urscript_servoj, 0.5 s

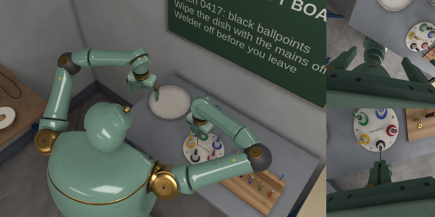R joints -36 119 53 129 139 -97 112, 370 -270 1076, 1 0 -100, -39 -92 0, 4. L joints 129 11 -92 89 -98 117 -140, 412 -2 1201, 0 0 -100, 0 -100 0, 110. Torso joints 327. Base. Camera -318 -401 2166, 56 24 -79, 36 -93 -3
servoj([-0.6299, 2.0852, 0.9205, 2.2445, 2.4242, -1.6912, 1.9539]) # right
rq_move(246) # right
servoj([2.2549, 0.1972, -1.6003, 1.5571, -1.7072, 2.0351, -2.4467]) # left
rq_move(0) # left
set_torso([0.327])
set_base([0.000, 0.000, 0.0000])

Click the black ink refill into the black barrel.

servoj([-0.6941, 2.0900, 0.8956, 2.2454, 2.3490, -1.6269, 1.9308]) # right
rq_move(255) # right
set_base([0.000, 0.000, 0.0001])
